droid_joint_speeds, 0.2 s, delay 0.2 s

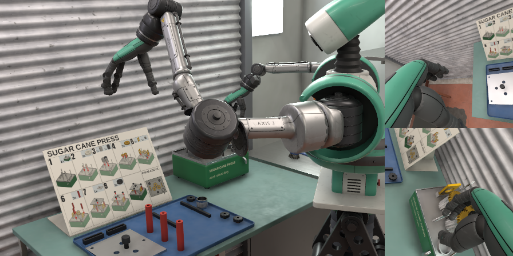R joints 68 95 -71 94 103 -54 -18, 432 -511 266, -4 1 -100, 97 23 -4, 27, tips 15 26 124, 24 68 125, 6 68 125, -10 40 66, -21 39 59. L joints 89 41 -44 95 62 -109 38, 504 207 526, 0 0 -100, -100 0 0, 96, tips 15 12 123, 21 -106 124, 4 -106 125, -13 -107 122, -28 -104 102. Torso joints 447. Base. Camera -28 1253 739, 33 -91 -26, -94 -33 -4

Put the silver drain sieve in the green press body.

[-0.19, -0.28, -0.04, 0.53, -1.34, -0.01, 1.88, 0.63, 0.000, -0.008, 0.000, 0.000, 0.006, 0.000, 0.000, 0.008, 0.000, 0.000, 0.000, 0.000, 0.000, 0.000, 0.000, 0.00, 0.00, 0.00, 0.00, 0.00, 0.00, 0.00, 0.00, 0.000, 0.000, 0.000, 0.000, 0.000, 0.000, 0.000, 0.000, 0.000, 0.000, 0.000, 0.000, 0.000, 0.000, 0.000, 0.000, 0.000, 0.000, 0.00]
